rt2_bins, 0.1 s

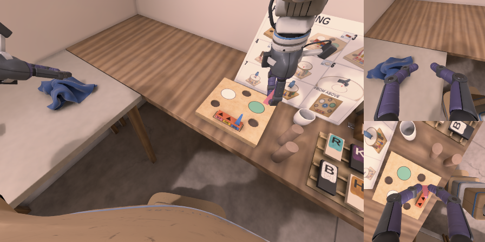R 433 -173 169, 0 -24 -97, -100 1 0, 10, tips 0 -13 146, 0 14 147. L 393 433 191, 73 -13 -67, -17 -98 0, 25, tips 0 21 146, 0 -21 146. Base. Camera 97 18 480, 55 10 -83, 18 -98 0

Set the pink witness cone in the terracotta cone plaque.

0 128 127 128 128 128 128 255 128 128 128 128 128 128 128 127 128 128 128 128 203 128 128 128 128 128 128 130 141 132
